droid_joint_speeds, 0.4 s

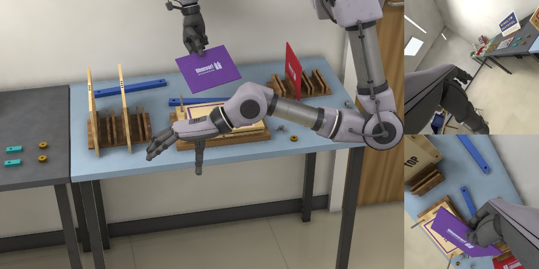R joints -5 39 100 64 -98 74, 330 -362 193, -35 81 -47, 22 -42 -88, 0, tips 15 40 124, 21 54 125, 5 54 124, -12 43 55, -28 40 51. L joints -20 18 130 0 -50 0, 432 342 310, 41 23 -89, -91 21 -36, 96, tips 15 12 123, 26 -105 124, 5 -106 125, -16 -106 122, -40 -102 103. Torso joints 658. Base. Camera 428 1551 1264, -4 -81 -59, -100 7 -3

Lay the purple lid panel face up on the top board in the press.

[-0.23, -0.20, -0.26, 0.62, 0.40, 0.23, 1.00, 0.000, 0.000, 0.000, 0.000, 0.000, 0.000, 0.000, 0.000, 0.000, 0.000, 0.000, 0.000, 0.000, 0.000, 0.000, 0.00, 0.00, 0.00, 0.00, 0.00, 0.00, 0.00, 0.000, 0.000, 0.000, 0.000, 0.000, 0.000, 0.000, 0.000, 0.000, 0.000, 0.000, 0.000, 0.000, 0.000, 0.000, 0.000, 0.000, 0.000, 0.000]
